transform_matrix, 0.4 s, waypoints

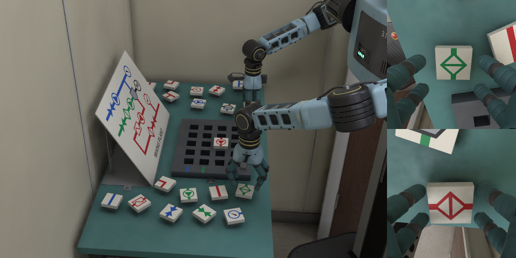R 265 -455 815, 0 0 -100, -29 -96 0, 53, tips 19 -34 131, 19 35 131, -19 35 131, -19 -35 131. L 477 -10 848, 0 0 -100, 82 -57 0, 53, tips 19 35 131, 19 -35 131, -19 -35 131, -19 35 131. Base. Camera 983 1032 1808, -26 -79 -56, -95 32 -1
right matrix: 0.956 -0.295 -0.001 0.265 -0.295 -0.956 -0.003 -0.455 0.000 0.003 -1.000 0.815; gripper: 0.053; thumb: 0.019 -0.034 0.131; index: 0.019 0.035 0.131; middle: -0.019 0.035 0.131; ring: -0.019 -0.035 0.131
left matrix: 0.569 0.822 0.001 0.477 0.822 -0.569 0.002 -0.010 0.002 -0.001 -1.000 0.848; gripper: 0.053; thumb: 0.019 0.035 0.131; index: 0.019 -0.035 0.131; middle: -0.019 -0.035 0.131; ring: -0.019 0.035 0.131
base: 0.000 0.000 0.000

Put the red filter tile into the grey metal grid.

right matrix: 0.956 -0.295 0.000 0.265 -0.295 -0.956 -0.002 -0.454 0.001 0.002 -1.000 0.816; gripper: 0.044; thumb: 0.019 -0.029 0.131; index: 0.019 0.030 0.131; middle: -0.019 0.030 0.131; ring: -0.019 -0.030 0.131
left matrix: 0.569 0.822 0.000 0.477 0.822 -0.569 0.002 -0.010 0.002 -0.001 -1.000 0.848; gripper: 0.054; index: 0.019 -0.036 0.131; middle: -0.019 -0.036 0.131; ring: -0.019 0.035 0.132
